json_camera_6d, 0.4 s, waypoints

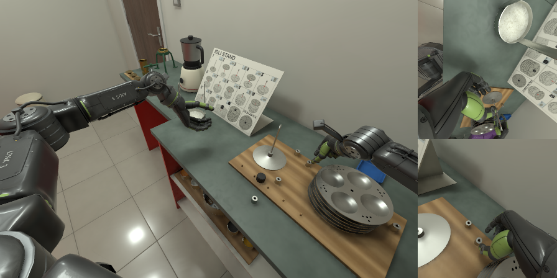R 386 64 626, -17 62 76, 58 -57 59, 16, tips 15 25 124, 16 69 125, 7 43 74, -10 41 65, -21 40 58. L 1 -90 645, 98 5 19, 17 -73 -66, 35, tips 15 -22 125, 21 -72 125, 4 -72 125, -12 -72 122, -28 -75 109. Base. Camera 544, 0 -73 -69
{"right": {"position": [0.386, 0.064, 0.626], "rotation": [-0.799, -0.539, 0.265, 0.577, -0.565, 0.590], "gripper": 0.016, "thumb": [0.015, 0.025, 0.124], "index": [0.016, 0.069, 0.125], "middle": [0.007, 0.043, 0.074], "ring": [-0.010, 0.041, 0.065], "little": [-0.021, 0.040, 0.058]}, "left": {"position": [0.001, -0.090, 0.645], "rotation": [-0.107, -0.683, 0.723, 0.169, -0.729, -0.664], "gripper": 0.035, "thumb": [0.015, -0.022, 0.125], "index": [0.021, -0.072, 0.125], "middle": [0.004, -0.072, 0.125], "ring": [-0.012, -0.072, 0.122], "little": [-0.028, -0.075, 0.109]}, "base": [0.000, 0.000, 0.000]}

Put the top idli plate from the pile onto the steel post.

{"right": {"position": [0.386, 0.059, 0.621], "rotation": [-0.800, -0.538, 0.265, 0.576, -0.565, 0.591], "gripper": 0.016, "thumb": [0.015, 0.025, 0.124], "index": [0.015, 0.069, 0.125], "middle": [0.007, 0.043, 0.074], "ring": [-0.010, 0.040, 0.066], "little": [-0.021, 0.039, 0.059]}, "left": {"position": [0.001, -0.090, 0.645], "rotation": [-0.107, -0.682, 0.723, 0.168, -0.729, -0.663], "gripper": 0.035, "thumb": [0.015, -0.021, 0.125], "index": [0.021, -0.072, 0.125], "middle": [0.004, -0.072, 0.125], "ring": [-0.012, -0.072, 0.122], "little": [-0.027, -0.074, 0.109]}, "base": [0.000, 0.000, 0.000]}
